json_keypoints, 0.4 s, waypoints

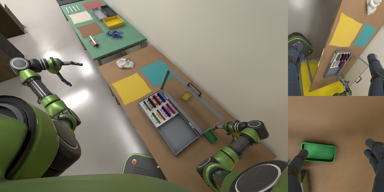R 404 -489 909, -9 -8 -99, -55 -83 11, 117, tips 0 -68 146, 12 66 147, -12 66 147. L 525 552 1183, 31 -45 -84, 78 -39 49, 126, tips 0 75 145, 12 -74 147, -12 -74 147. Base. Camera 101 14 1749, 52 10 -85, 19 -98 0
{"right": {"points": [414.8, -479.6, 1027.8, 441.8, -432.3, 900.9, 366.3, -544.9, 916.3], "thumb": [0.0, -67.5, 145.8], "index": [11.5, 66.1, 146.7], "middle": [-11.5, 66.0, 146.6]}, "left": {"points": [488.6, 606.5, 1283.3, 582.1, 523.9, 1218.8, 468.4, 580.6, 1146.7], "thumb": [0.0, 75.2, 145.4], "index": [11.5, -74.1, 146.5], "middle": [-11.5, -74.1, 146.5]}, "base": [0.0, 0.0, 0.000]}

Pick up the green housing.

{"right": {"points": [430.7, -457.7, 999.5, 462.3, -393.3, 881.7, 357.4, -480.3, 884.8], "thumb": [0.0, -67.5, 145.9], "index": [11.5, 66.1, 146.8], "middle": [-11.5, 65.5, 146.7]}, "left": {"points": [488.7, 606.7, 1283.2, 582.2, 524.1, 1218.7, 468.4, 580.7, 1146.6]}, "base": [0.0, -0.1, 0.000]}
